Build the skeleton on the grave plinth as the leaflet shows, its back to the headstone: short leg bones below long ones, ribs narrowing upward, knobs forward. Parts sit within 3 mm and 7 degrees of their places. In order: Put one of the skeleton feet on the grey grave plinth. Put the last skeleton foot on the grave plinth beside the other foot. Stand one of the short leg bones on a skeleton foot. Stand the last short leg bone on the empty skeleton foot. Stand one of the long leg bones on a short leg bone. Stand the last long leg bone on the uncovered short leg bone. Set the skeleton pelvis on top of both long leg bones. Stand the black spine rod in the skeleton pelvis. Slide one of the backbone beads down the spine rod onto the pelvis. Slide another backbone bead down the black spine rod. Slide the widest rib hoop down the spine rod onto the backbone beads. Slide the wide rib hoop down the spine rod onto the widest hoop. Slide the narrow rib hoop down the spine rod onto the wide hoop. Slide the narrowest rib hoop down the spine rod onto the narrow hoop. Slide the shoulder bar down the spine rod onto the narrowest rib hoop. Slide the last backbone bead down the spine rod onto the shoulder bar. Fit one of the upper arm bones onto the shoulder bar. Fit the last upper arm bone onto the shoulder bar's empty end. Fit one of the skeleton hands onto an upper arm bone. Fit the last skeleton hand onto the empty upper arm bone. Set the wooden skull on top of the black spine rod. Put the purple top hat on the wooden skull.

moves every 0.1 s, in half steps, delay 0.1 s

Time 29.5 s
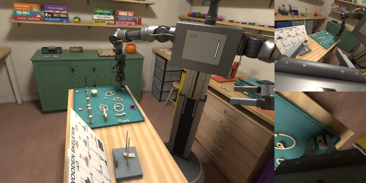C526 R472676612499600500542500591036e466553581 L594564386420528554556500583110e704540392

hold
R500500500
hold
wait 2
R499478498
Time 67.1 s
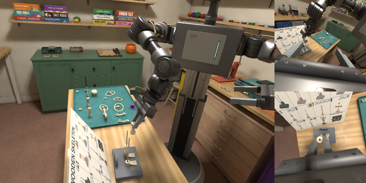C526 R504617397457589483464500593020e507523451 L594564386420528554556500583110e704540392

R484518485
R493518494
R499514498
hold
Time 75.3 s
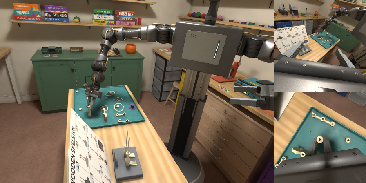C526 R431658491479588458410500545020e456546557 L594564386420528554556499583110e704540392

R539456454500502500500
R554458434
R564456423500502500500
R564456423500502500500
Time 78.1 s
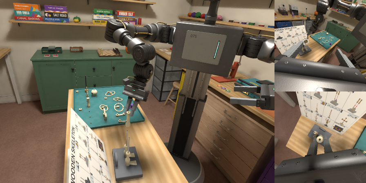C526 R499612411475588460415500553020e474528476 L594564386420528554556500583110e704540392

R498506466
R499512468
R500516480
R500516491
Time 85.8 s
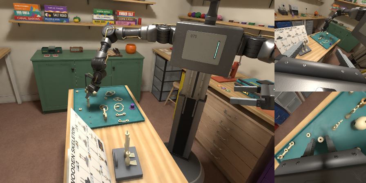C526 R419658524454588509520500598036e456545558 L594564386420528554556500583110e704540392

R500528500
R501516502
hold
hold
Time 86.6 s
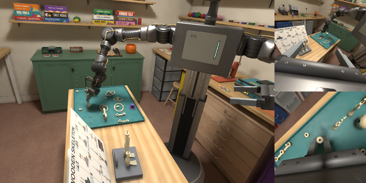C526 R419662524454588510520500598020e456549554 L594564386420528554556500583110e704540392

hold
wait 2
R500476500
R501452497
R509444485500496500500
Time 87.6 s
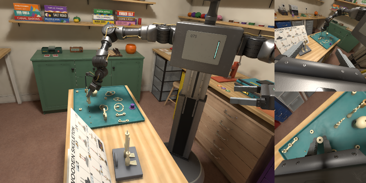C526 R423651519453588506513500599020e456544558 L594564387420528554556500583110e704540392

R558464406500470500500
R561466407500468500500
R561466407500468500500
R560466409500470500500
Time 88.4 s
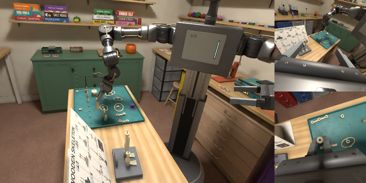C526 R448636480455588485469500595020e453542536 L594564386420528554556500583110e704540392

R562466408502470499500
R562464408499470498500
R562464408499470498500
R561464407500468500500
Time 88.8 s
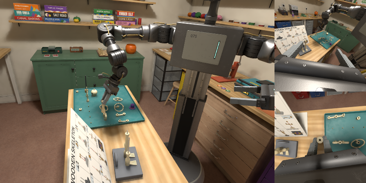C526 R461629461460588476449500586020e455539520 L594564386420528554556500583110e704540392

R562466408500468500500e518478424
R562464408498470501500
R564462408500470500500
R562464408500468500500
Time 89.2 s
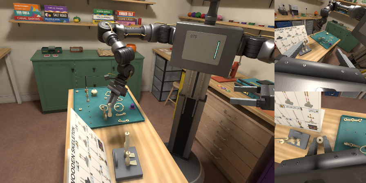C526 R474622442466588467431500572020e459535504 L594564386420528554556500583110e704540392

R564466409499468498500
R563464410499470498500
R563462410498470501500e536478438
R563464410498468501500e537476441
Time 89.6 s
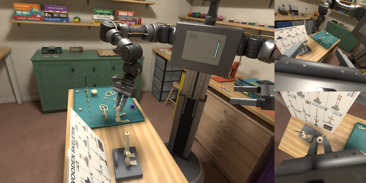C526 R487615423474588461417500555020e465531490 L594564386420528554556500583110e704540392

R562468413500470500500
R556478420499472498500
R547492433499476498500
R528510461498486501500
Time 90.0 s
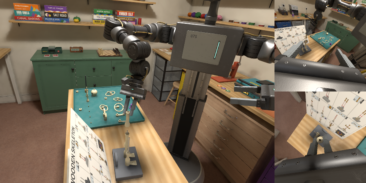C526 R499608404483588456407500536020e473527478 L594564386420527554556500583110e704540392

R510518484498494501500
R501516497
R500510500
hold
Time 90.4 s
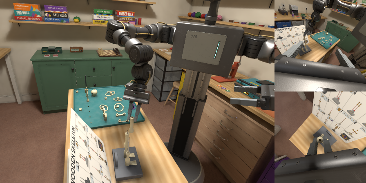C526 R503611399486588455404500530020e476530475 L594564386420528554556500583110e704540392

hold
hold
R494500483
R489504466
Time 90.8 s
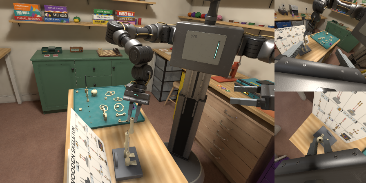C526 R503611399486588455405500530020e476530475 L594564386420528554556500583110e704540392

R490512467
R493518479
R497518493
R499514498
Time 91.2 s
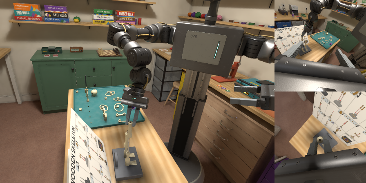C526 R501614393486588455405500530020e478532472 L594564386420528554556500583110e704540392

R501508502
hold
hold
hold
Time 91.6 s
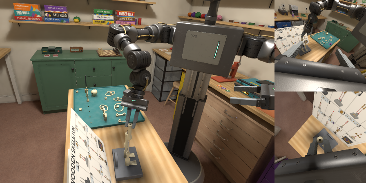C526 R501616393486588455405500530020e478534472 L594564386420528554556500583110e704540392

hold
R501518502
R500544500
R500568500
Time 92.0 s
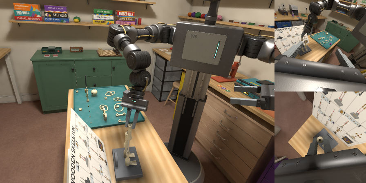C526 R501617393486588455405500530020e478534472 L594564386420528554556500583110e704540392

R500578500e508542494
R500574500e507542497
R500558500e509538496
R500540500
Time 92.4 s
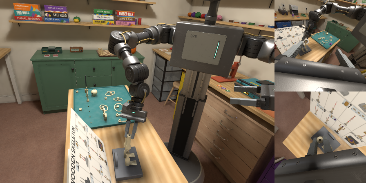C526 R501632393486588455405500530020e480543470 L594564386420528554556499583110e704540392

R500526500
R500512500
hold
hold
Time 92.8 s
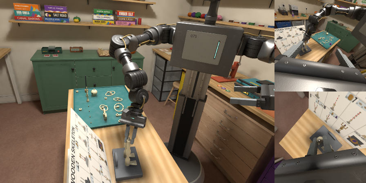C526 R501638393486588455405500530020e481548470 L594564386420528554556500583110e704540392

R500500500500500500510
R500500500500500500509
hold
hold
R501496502
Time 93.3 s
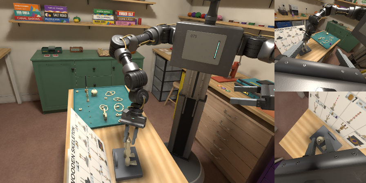C526 R501638393486588455405500530029e481548470 L594564386420528554556500583110e704540392

R502480510
R504460518
R500436524
R493428529502498499500
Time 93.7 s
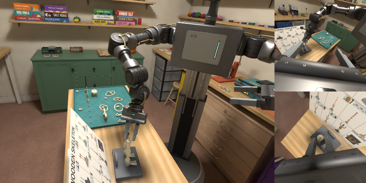C526 R502633395486588455405500530029e479545472 L594564386420527554556500583110e704540392

R477458552502492499500
R463504578502488499500
R455530595502486499500
R452534598502486499507e445512593
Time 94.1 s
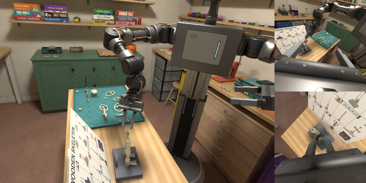C526 R497627407489588455403500524029e471540481 L594564386420527554556500583110e704540392

R453532596502486499500e452510594
R455530595502488499500e458508596
R457530594502486499500e462510601
R459530593502486499500e469514602
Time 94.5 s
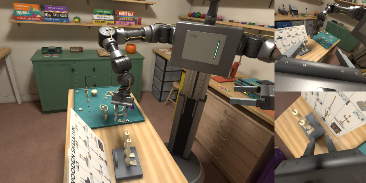C526 R487633427493589455401500515036e460542501 L594564386420528554556500583110e704540392

R456532597502486499500
R455532595502488499500
R455532595502488499500
R455530595502486499500
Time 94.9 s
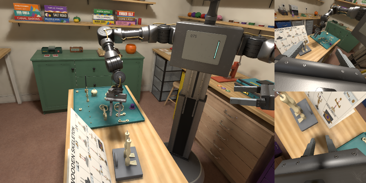C526 R478640447498590456400500505036e454544522 L594564386420528554556500583110e704540392

R457530594500486500500
R455530595501486502500
R455532595503486501500
R457532594502486499500
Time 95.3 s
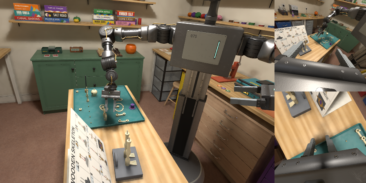C526 R469646466502590456400500495036e454546543 L594564386420527554556500583110e704540392

R457532594502488499500
R458532591502488499500
R465536577500490500500
R472540559500492500500
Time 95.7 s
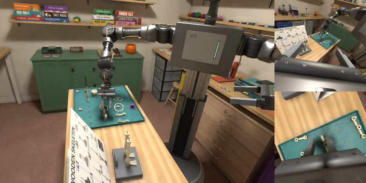C526 R460653485506591458401500486036e456545557 L594564386420528554556500583110e704540392

R484536533
R493530514
R500518504
R500508500501498502500
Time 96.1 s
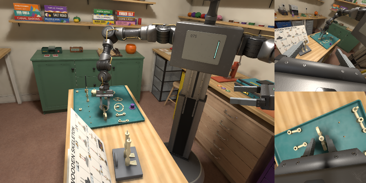C526 R457660492508590458401500483036e457547559 L594564386420528554556500583110e704540392

hold
R501502502500500500500
hold
hold
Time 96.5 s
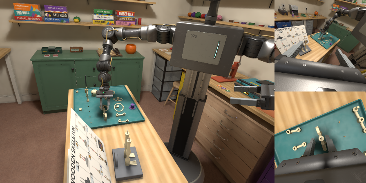C526 R457661492507591458402500482036e457547559 L594564386420528554556500583110e704540392

hold
R499518498500498500500
R499538498500496500500
R499554498500496500500
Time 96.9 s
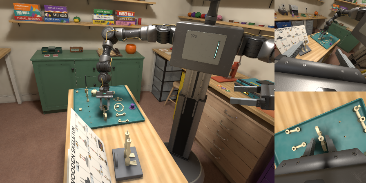C526 R457663492508591458402500482036e456548558 L594564386420528554556500583110e704540392

R499554498
R500544500
R501528502
R501512502
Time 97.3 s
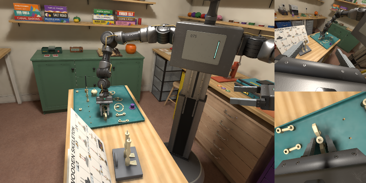C526 R457673492509591459402500480036e456554551 L594564386420528554556499583110e704540392

hold
hold
R500500500500500500475
hold
hold
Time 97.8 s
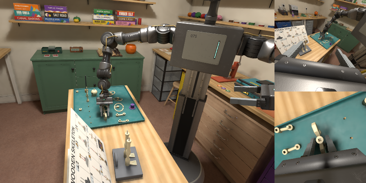C526 R457674492508591459402500480036e456556551 L594564386420528554556500583110e704540392

hold
hold
hold
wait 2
R500474500
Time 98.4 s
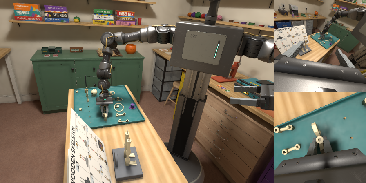C526 R457674492508591459402500480021e456556550 L594564386420528554556500583110e704540392

R501450497
R507444486
R518452472
R533452446500502500500
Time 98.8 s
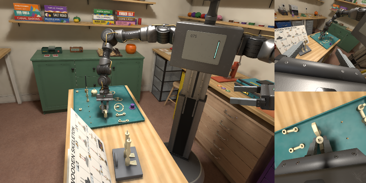C526 R458666490508591458402500480021e456551554 L594564386420528554556500583110e704540392

R543452426
R550452416502502499500
R550450412500504500500e491492447
R551448413500504500500e492488438
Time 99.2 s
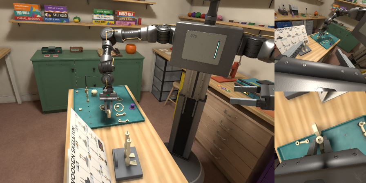C526 R467656475508591459402500482021e455549550 L594564386420528554556500583110e704540392

R549448414
R550450416500502500500
R551450413500504500500
R551450413
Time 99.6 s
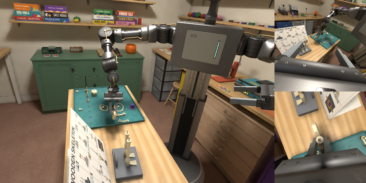C526 R477645457506591458401500485021e454547537 L594564386420528554556500583110e704540392

R551448413500502500500
R551450413500502500500e511478407
R552450415500504500500e517472402
R551448413500504500500
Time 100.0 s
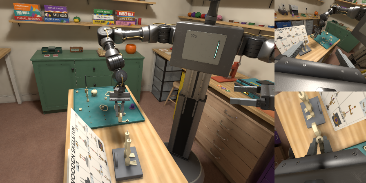C526 R488635439506591458401500486021e455544519 L594564386420528554556500583110e704540392

R551448413500504500500
R549450414
R550452416500502500500
R545464425500502500500
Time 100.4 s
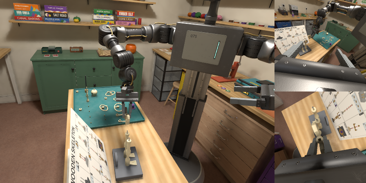C526 R498624421505591458401500489021e460538499 L594564386420528554556500583110e704540392

R539480436500504500500
R524502461
R511514480
R502516495
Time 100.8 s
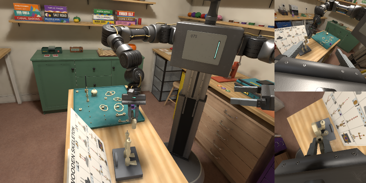C526 R505622410504591458400500491021e467536486 L594564386420527554556500583110e704540392

R500508500
R501504502
hold
hold
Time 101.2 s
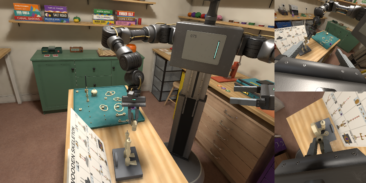C526 R505623409504591458400500491021e468538485 L594564386420528554556500583110e704540392

hold
hold
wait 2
R492500482
R484500465500502500500
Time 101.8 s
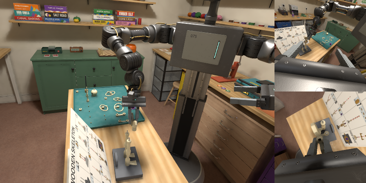C526 R505623409504591458400500491021e468538485 L594564386420528554556500583110e704540392

R478502455
R478504455501502502500
R485510467
R493516484498502501500
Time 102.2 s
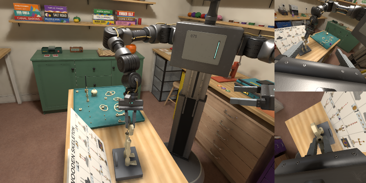C526 R501624401504591458400500492021e471539481 L594564386420528554556500583110e704540392

R496518495
R497514499e503504497
R499512498
hold
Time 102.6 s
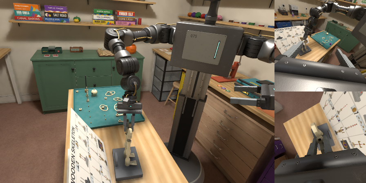C526 R500626399503591458400500493021e472540479 L594564387420528554556500583110e704540392

hold
hold
hold
R499506498
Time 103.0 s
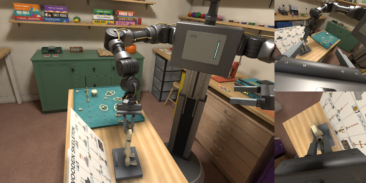C526 R500628399503591458400500493021e472540479 L594564386420528554556500583110e704540392

R499514498
R499516498
R499510498
R499508498
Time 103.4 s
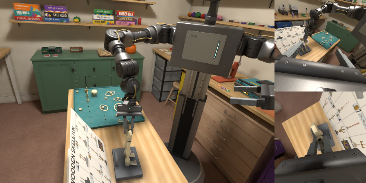C526 R500630399503591458400500493021e472542479 L594564386420528554556500583110e704540392

hold
hold
R499502498500500500500
hold
hold
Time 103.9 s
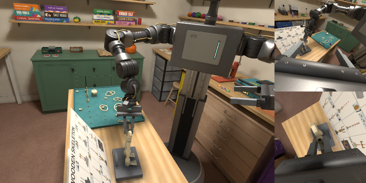C526 R500630399503591458400500493021e472542479 L594564386420528554556500583110e704540392

hold
R500500500500500500500
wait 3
R500500500500500500510
R500500500500500500509
hold
